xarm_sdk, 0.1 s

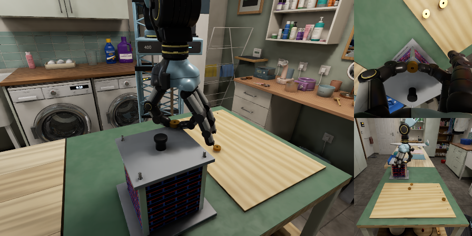R 778 47 175, 0 0 -100, 41 91 0, 22, tips 0 -25 158, 30 94 176, 0 20 160, -30 99 175. Base. Camera 1213 17 413, -89 7 -44, 7 100 1
arm.set_servo_cartesian([777.6, 46.5, 175.0, 179.9, -0.3, 155.8])
arm.set_gripper_position(125)
arm.move_thumb(0.0, -25.3, 157.5)
arm.move_index(30.3, 94.4, 176.5)
arm.move_middle(0.0, 20.3, 159.7)
arm.move_ring(-30.3, 99.2, 174.5)
base.move(0.0, 0.0, 0.0)

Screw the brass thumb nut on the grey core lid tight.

arm.set_servo_cartesian([778.6, 47.1, 174.8, 179.9, -0.3, 167.8])
arm.set_gripper_position(132)
arm.move_thumb(0.0, -26.0, 157.5)
arm.move_index(30.3, 94.3, 176.6)
arm.move_middle(0.0, 21.1, 159.6)
arm.move_ring(-30.3, 100.1, 174.5)
